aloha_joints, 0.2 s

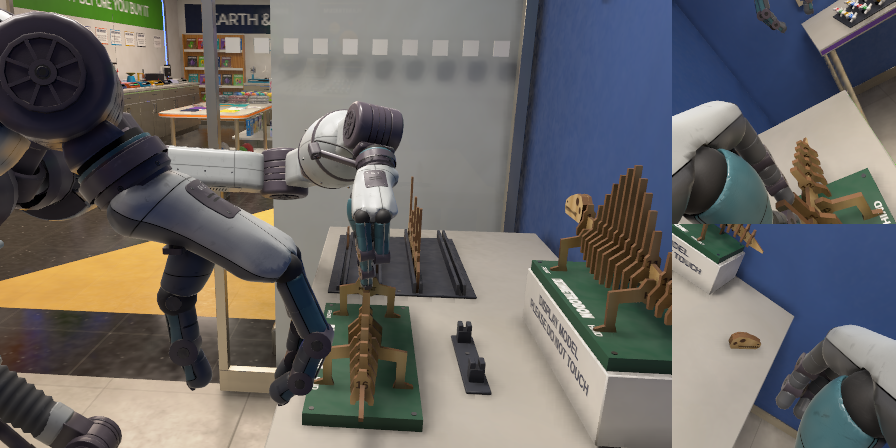R joints 123 87 -63 112 83 -79 24, 652 -519 249, 0 -1 -100, 100 0 0, 50, tips 22 23 153, 30 93 155, 6 94 154. L joints 117 26 -66 93 95 -68 -16, 749 -115 180, 1 -13 -99, -16 98 -13, 0, tips 21 -43 153, 24 -70 155, 9 -56 78. Torso joints 284. Base. Camera 754 -917 489, -6 96 -28, 100 7 1
[2.047, 0.448, -1.146, 1.631, 1.664, -1.189, -0.276, 0.00, 0.021, -0.043, 0.153, 0.024, -0.070, 0.155, 0.009, -0.056, 0.078, 2.152, 1.518, -1.105, 1.949, 1.449, -1.375, 0.428, 0.42, 0.022, 0.023, 0.153, 0.030, 0.093, 0.155, 0.006, 0.094, 0.154, 0.284, 0.000, 0.000, 0.000]

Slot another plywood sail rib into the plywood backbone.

[2.047, 0.448, -1.146, 1.631, 1.664, -1.189, -0.276, 0.05, 0.021, -0.039, 0.153, 0.023, -0.076, 0.154, 0.009, -0.055, 0.084, 2.152, 1.518, -1.105, 1.949, 1.449, -1.375, 0.428, 0.42, 0.022, 0.023, 0.153, 0.030, 0.094, 0.155, 0.006, 0.094, 0.154, 0.284, 0.000, 0.000, 0.000]
